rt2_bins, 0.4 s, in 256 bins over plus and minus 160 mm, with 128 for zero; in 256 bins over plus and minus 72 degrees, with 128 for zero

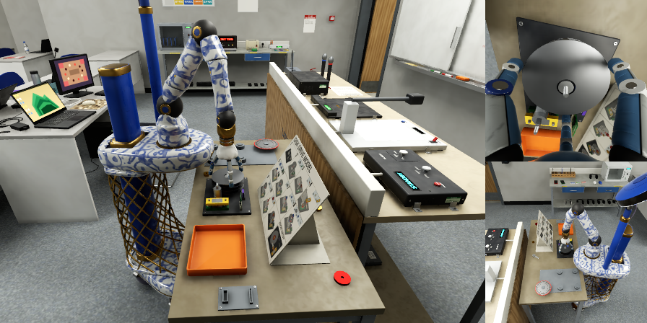R 329 -107 878, 0 0 -100, 99 -15 0, 140, tips 0 -79 147, 68 38 148, -67 38 148. Base. Camera 549 -1150 1512, -13 87 -47, 99 15 0

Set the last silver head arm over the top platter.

0 128 129 140 128 128 128 0 128 126 127 130 130 127 125 130 127 128 128 128
